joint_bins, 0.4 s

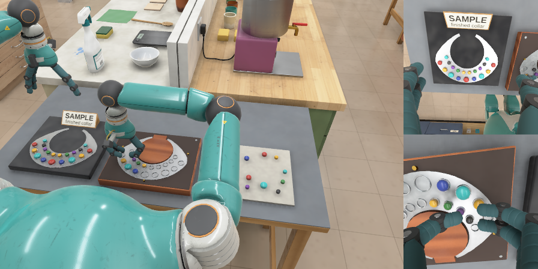R joints 121 31 -70 99 96 -95 8, 414 70 65, 0 0 -100, 5 100 0, 18, tips 0 -19 133, 12 16 131, -12 16 131. L joints 141 84 -88 92 -66 105 -50, 499 304 231, 0 0 -100, 0 -100 0, 126, tips 0 75 145, 12 -74 147, -12 -74 147. Torso joints 372. Base. Camera -206 -265 757, 73 11 -67, 15 -99 0

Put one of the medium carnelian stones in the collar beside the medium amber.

109 187 139 176 134 125 111 34 128 128 128 128 128 128 128 128 128 128 128 128 128 128 128 128 255 128 128 128 128 128 128 128 128 128 128 128 128 128
